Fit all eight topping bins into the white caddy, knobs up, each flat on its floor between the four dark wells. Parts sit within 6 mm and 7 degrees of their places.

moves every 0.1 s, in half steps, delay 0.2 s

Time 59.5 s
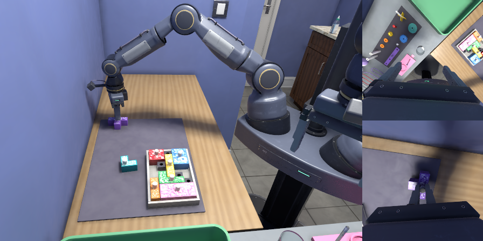C534 R443644464500600500464500593013e508540464 L573574331500600500428500569110e648503353

R518438476500484500500
R530454455500472500500
R545474431500456500500
R557490412500444500500
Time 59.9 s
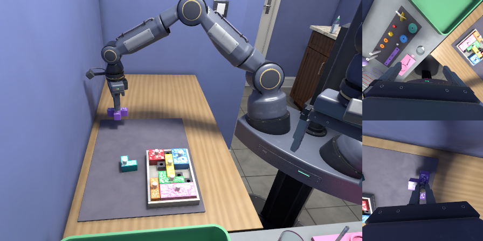C534 R446630460500600500456500590013e514530463 L574574331500600500428500569110e648503353

R561498404500440500500
R564498400500438500500
R563498403500438500500
R562498401500436500500
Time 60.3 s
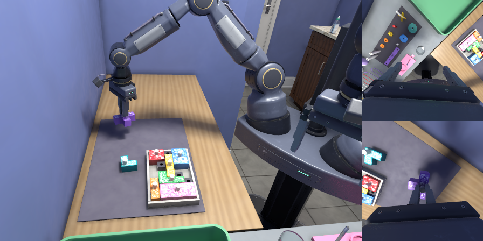C534 R456628444500600500427500568013e519524460 L574574331500600500428500569110e648503353

R563496398500436500500
R564496400499436498500
R563498403499438498500
R563500403500438500500
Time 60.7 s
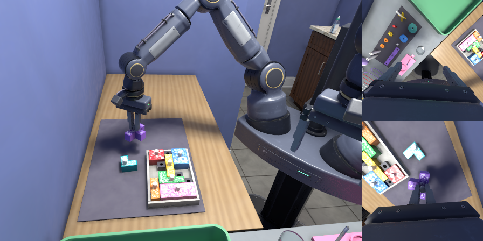C534 R472628419500600500402499521013e523520453 L574574331500600500428500569110e648503353

R559498409500442500500
R549498425500452500500
R534506449498466501500
R523516468498480501500
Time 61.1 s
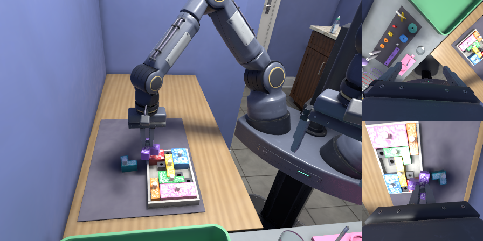C534 R485628399500600500403500476013e523520446 L574574331500600500428500569110e648503353

R511528486500492500500
R505534496500498500500e481522491
R501520502
hold
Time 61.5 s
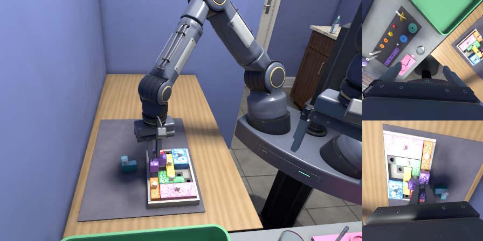C534 R489632393500600500407500463013e521522443 L574574331500600500428500569110e648503353

R501498502
hold
hold
R501500502
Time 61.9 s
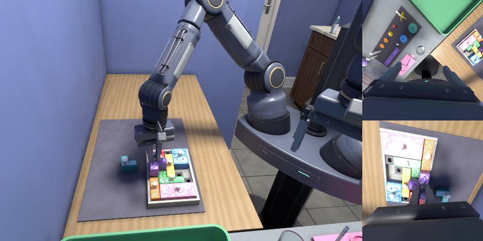C534 R488635393500600500407500463013e520524443 L574573331500600500428500569110e648503353

R501504502500498500500
R501506502
R503508501
R503508501
R503508501
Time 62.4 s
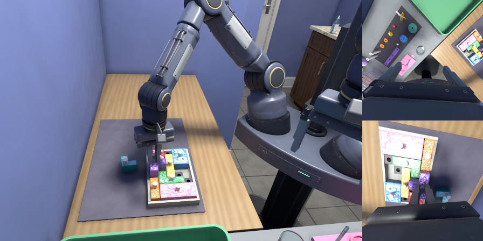C534 R488636393500600500408500462013e519525443 L574574331500600500428500569110e648503353

R503510501
R503510501
R500508500
R500508500
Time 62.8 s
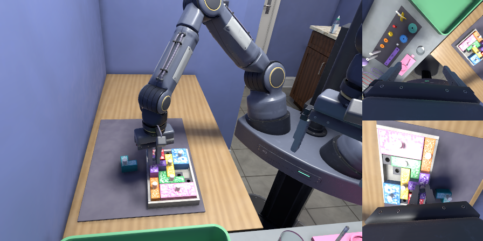C534 R488638393500600500408500462013e518526442 L574574331500600500428500569110e648503353

R503508501
R503508501
R503508501
R502510499
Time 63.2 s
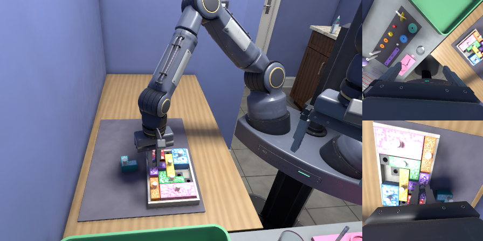C534 R488641393500600500408500462013e517527441 L574574331500600500428500569110e648503353

R503510501
R501508502
hold
hold
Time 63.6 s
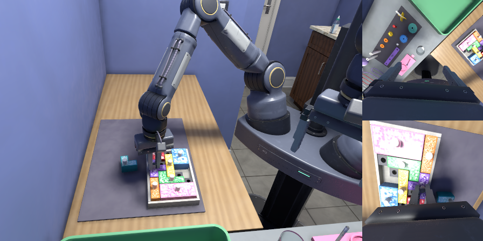C534 R488643393500600500408500462013e516528440 L574574331500600500428500569110e648503353

hold
R503500501500500500515
hold
hold
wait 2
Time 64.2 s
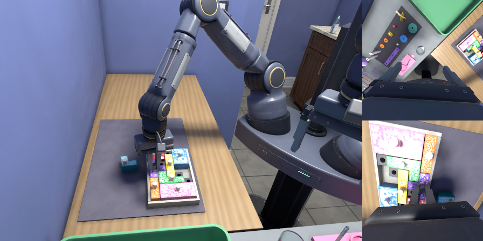C534 R488643393500600500408500462013e516528440 L574574331500600500428500569110e648503353

hold
R500488500
R500472500
R498460501
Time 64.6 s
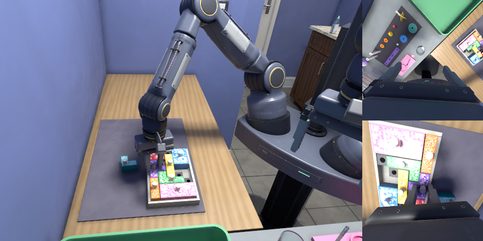C534 R488644393500600500408500462028e516528440 L574574331500600500428500569110e648503353

R493458503
R471466509
R444482513500502500500
R422498518
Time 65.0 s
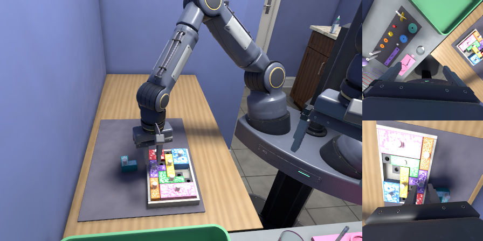C534 R487636393500600500408500462028e519525443 L574574331500600500428500569110e648503353

R411514521500502500500
R423518520
R445514514500502500500
R472506506
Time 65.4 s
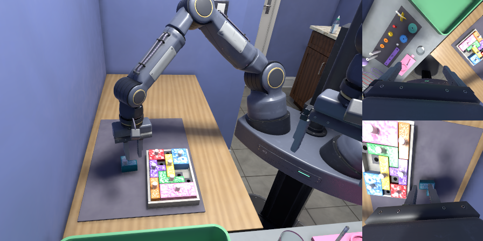C534 R467637398501600500407500463028e512533444 L573574331500600500428500569110e648503353

R493502503
hold
hold
hold
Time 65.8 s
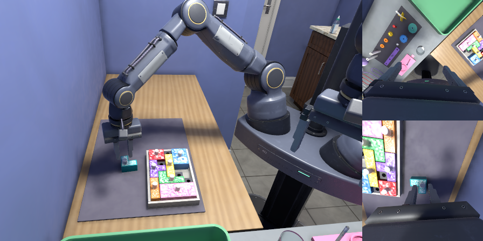C534 R464638399501600500407501464028e510536444 L574574331500600500428500569110e648503353

R502514499
R502530499
R503532501
R503522501
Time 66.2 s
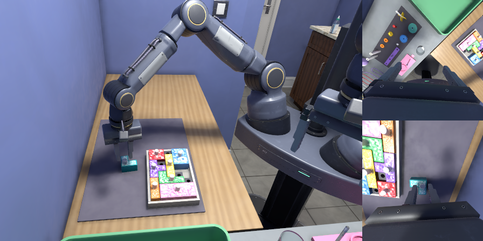C534 R464641398500600500407500464028e510536444 L574574331500600500428500569110e648503353

R503510501
hold
hold
R501498502501500502472
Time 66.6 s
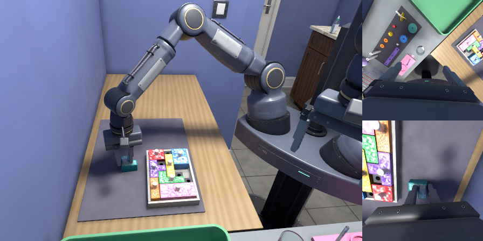C534 R464645398500600500407500464028e508539442 L574574331500600500428500569110e648503353

hold
R502498499
hold
hold
hold
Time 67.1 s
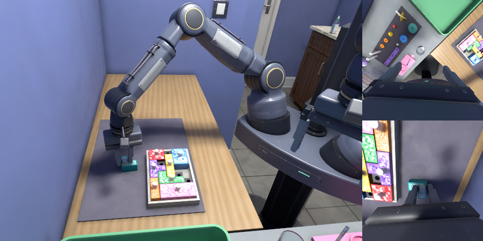C534 R464645398500600500407500464021e509539442 L574574331500600500428500569110e648503353

hold
hold
R503480501
R503460501
R504442500500502500500
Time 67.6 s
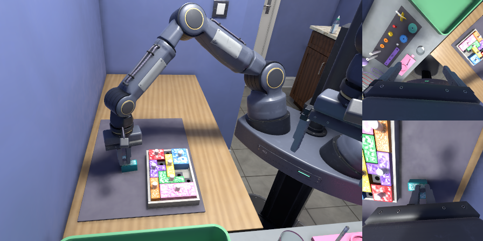C534 R464645398500600500407500464013e509539442 L574574331500600500428500569110e648503353

R506432499500508500500
R513438500500522500500
R524456500499540498500
R535476499500560500500
